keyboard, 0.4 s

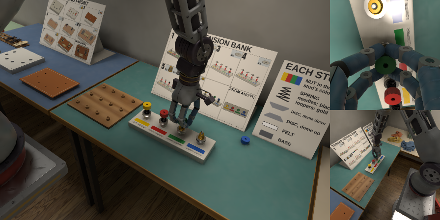R 88 488 568, 0 100 0, -66 -1 -75, 0, tips 19 -7 146, 18 8 146, -18 11 146, -18 -9 146. Base. Camera 575, 4 62 79, 100 -6 0

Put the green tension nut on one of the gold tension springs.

> q31 z20 thumb 0 -8 1 index 0 10 1 middle 0 8 1 ring 0 -8 2
